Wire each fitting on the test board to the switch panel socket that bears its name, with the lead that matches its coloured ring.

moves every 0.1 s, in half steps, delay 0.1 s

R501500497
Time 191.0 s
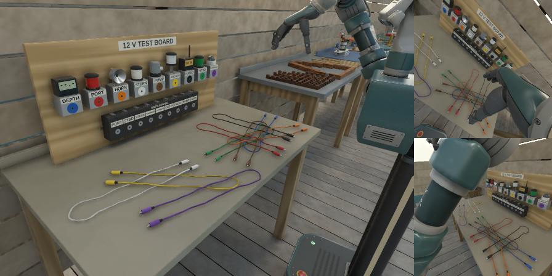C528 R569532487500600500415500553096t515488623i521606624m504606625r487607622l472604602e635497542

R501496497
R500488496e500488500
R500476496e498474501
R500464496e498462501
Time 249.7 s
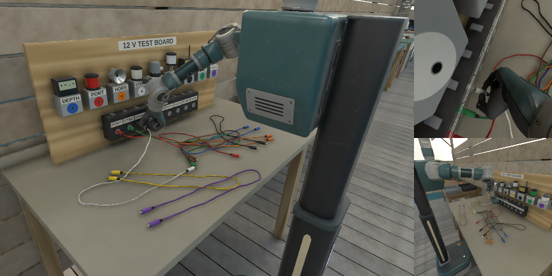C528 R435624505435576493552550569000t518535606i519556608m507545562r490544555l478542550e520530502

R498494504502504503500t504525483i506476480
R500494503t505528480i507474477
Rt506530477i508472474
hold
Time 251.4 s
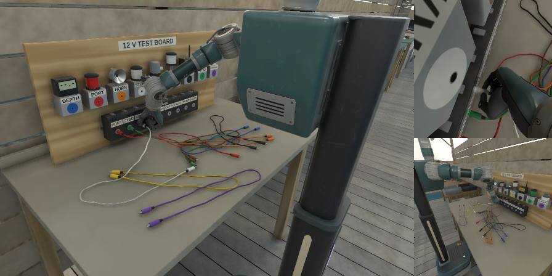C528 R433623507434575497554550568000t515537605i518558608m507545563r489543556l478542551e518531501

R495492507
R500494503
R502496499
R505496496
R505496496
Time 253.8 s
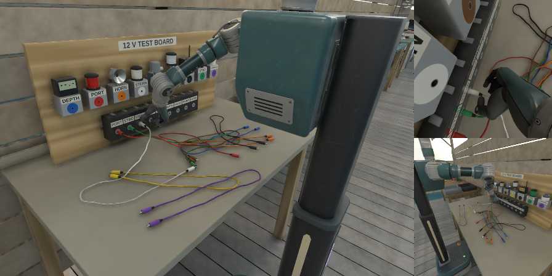C528 R441617504433575498554550568014t517526607i517567608m507544574r490540566l478540559e525525506

R579456429505536491500
R587466446507544487500
R597478471507546487500
R600492507507548487500
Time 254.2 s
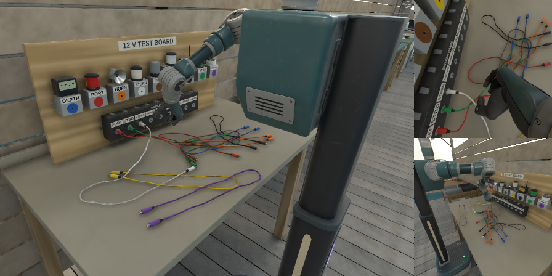C528 R456608493437577512567546558014t517526607i517567608m507544574r490540566l479539560e527518507

R598504537506548485500
R593512554503548485500
R588514560502548486500
R584516561500548484500e541506516
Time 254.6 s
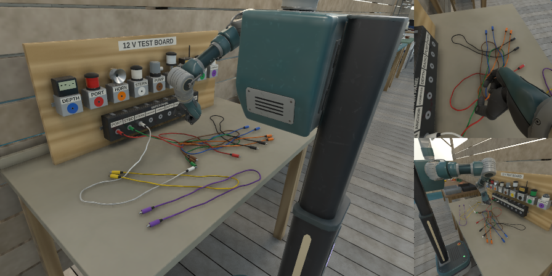C528 R480608500456582537589535530014t517526607i517567608m507544574r490540566l479539560e534519510

R584516561500548484500e538504513
R583514562499546486500
R585514565496546485500
R585516565496548485500
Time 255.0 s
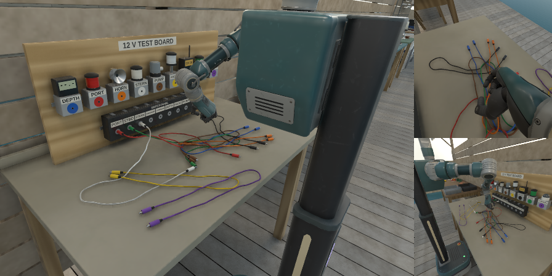C528 R499611514480585548597525497014t517526607i517567608m507544574r490540566l479539560e544520514

R585516565496548485500
R582518565494546487500
R582522565493546488500
R581530563491546489500
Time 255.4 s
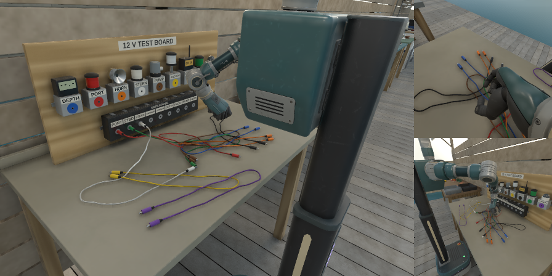C528 R517615529506588547592514463014t517526607i517567608m507544574r490540566l479539560e554523516

R578538563491546489500
R569544555493544491500
R557546546492538493500
R542536533493528495500
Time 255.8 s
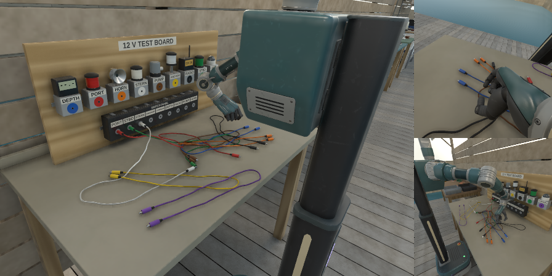C528 R535623542527589536575504434014t517526607i517567608m507544574r490540566l479539560e558530516

R529524520496518498500
R515510509499508498500
hold
hold
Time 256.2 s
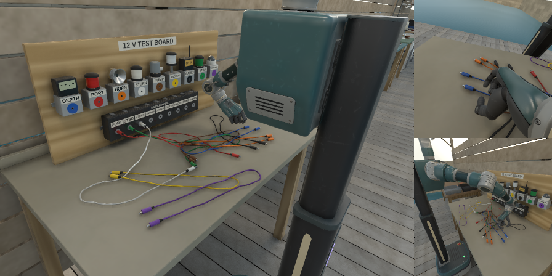C528 R542629547535590528564499423014t517526607i517567608m507544574r490540566l479539560e556536514

hold
hold
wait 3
R513502500
R527508504
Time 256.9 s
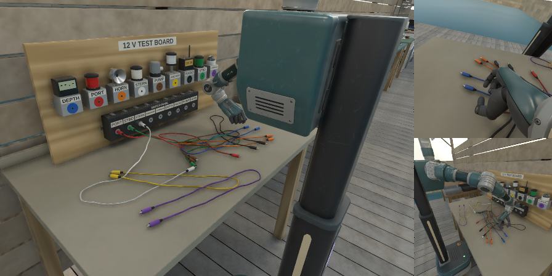C528 R541629548535589528564499424014t517526607i517567608m507544574r490540566l479539560e556536514

R537514509
R540516509501498502500e511502501
R536524507e509510498
R527528504e499520496
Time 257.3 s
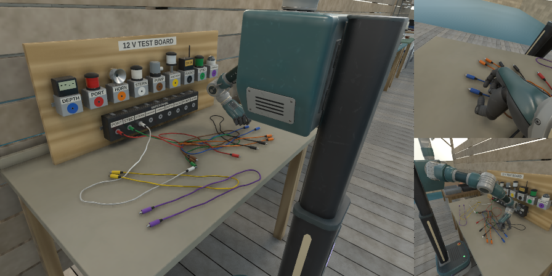C528 R548632550534589529565500424014t517526607i517567608m507544574r490540566l479539560e559537515

R517530502
R506526498
R502522496
R502514496
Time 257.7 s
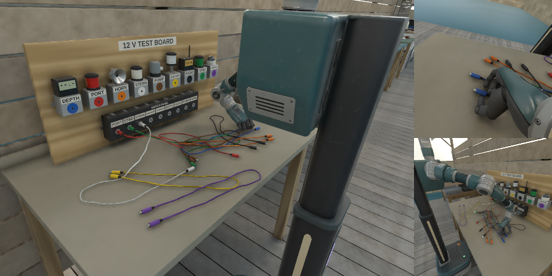C528 R552638551534590529565500424014t517526607i517567608m507544574r490540566l479539560e558540514

R500506497
R500504497500498500500
Ri499501500
Rt500503500i500497500
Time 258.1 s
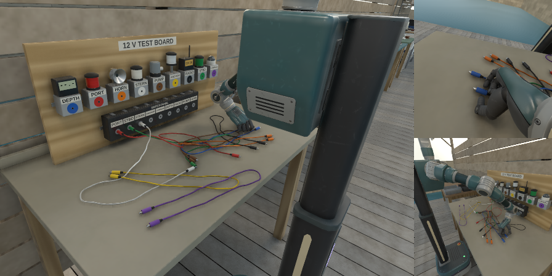C528 R552640551534589529565500424014t518526606i518567608m507544574r490540566l479539560e557542513

Rt500505500i500495500
hold
Ri500496500
Ri500496501
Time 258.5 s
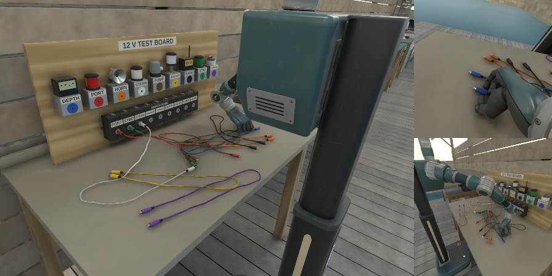C528 R552640551534589529566500425009t518530606i518564607m507544574r490540566l479539560e557542513

Rt499502500i500496501
Rt499503500i500496501
Rt499503500i500496500
Rt499503500i500496500
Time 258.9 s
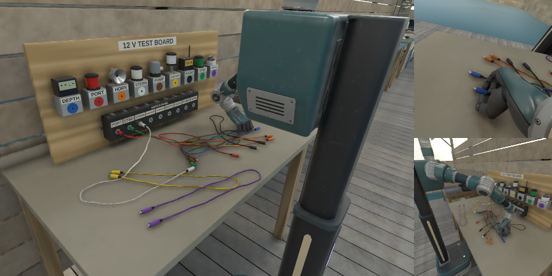C528 R552640551534589529566500425004t518532606i518560607m507544574r490540566l479539560e557542513

Rt500500499i500499500
Rt500505498i501495498m500500498r500501498l500500498
Rt501509496i502491496m500500497r500500497l501500497
Rt501510495i502490495m500500497
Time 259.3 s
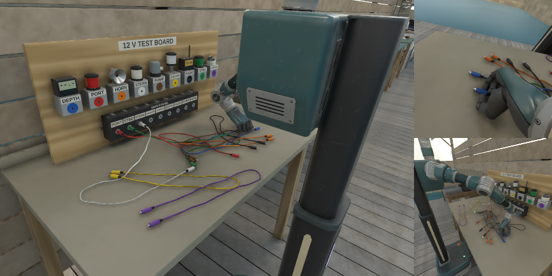C528 R552640551534589529566500425003t518533606i518558607m507544574r490540566l479539559e557542513

Rt501510496m500500497r500500497l501501497
Rm500500497r500500497
Rm500500497l500500498
Rm500500497r500501497l500500498
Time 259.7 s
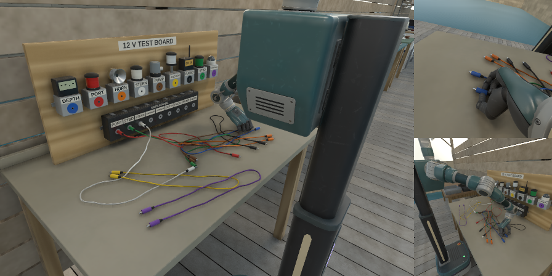C528 R552640551534589529566500425001t518535605i519557607m507544569r490540561l479540555e557542513

hold
Rm500500497r500501497l500501498
hold
Rm500500497r500501498l500501498
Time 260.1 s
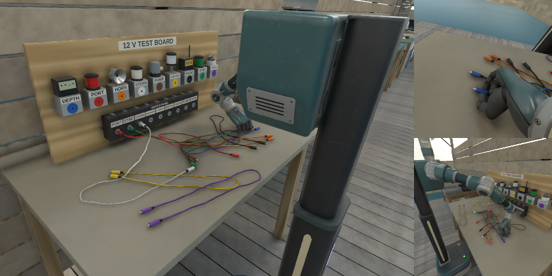C528 R552640551534589529566500425001t518535605i519557607m507544565r490541558l478540553e557542513

R500500497t501513493i502488493m500501498l500501499
R500496497t502522486i504480486m500501500r500501500
R500486497t504529479i506474479r500501500
R499464496501498502500t504527480i506475480m499500500r500501499
R496442495504492502500t504524484i505477484m500500498r500501498l500501499
